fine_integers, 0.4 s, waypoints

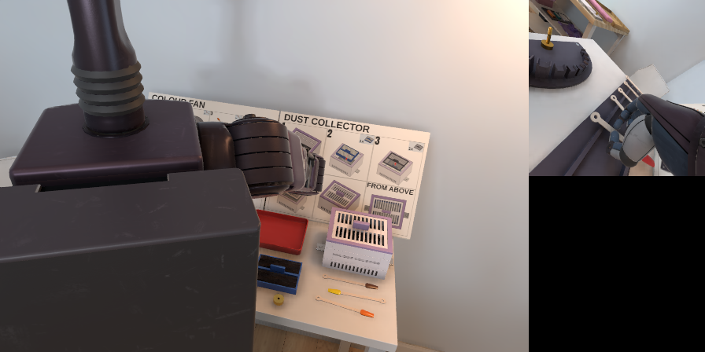R 509 -89 18, 0 0 -100, 35 94 0, 0, tips 15 29 90, 16 46 92, 6 37 54, -8 33 50, -17 32 46. Base. Camera -360 -62 722, 81 -22 -55, -23 -97 5
50935,-8947,1847,5557,30869,-15,0,1456,2932,9037,1579,4566,9194,554,3670,5407,-818,3300,4989,-1730,3226,4555,0,0,0

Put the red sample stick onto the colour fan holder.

50794,-8766,3875,5150,30955,-7,19,1560,3454,8798,1691,4079,8868,551,3666,5450,-837,3324,5010,-1678,3215,4575,1,15,1
